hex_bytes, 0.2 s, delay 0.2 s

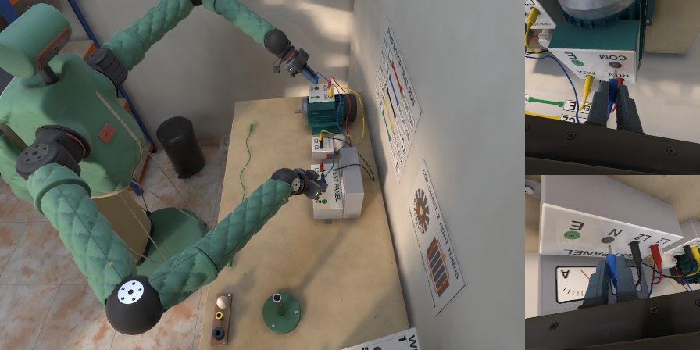R 81 934 683, 57 70 43, -61 0 80, 11. L 99 834 1133, 66 70 -28, 39 0 92, 11. Base. Camera 1842, -10 78 62, 99 13 0

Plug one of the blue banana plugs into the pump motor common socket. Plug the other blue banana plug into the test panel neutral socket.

80E7F37F5800800800FFE7F77F37F9800800800FFF800800800
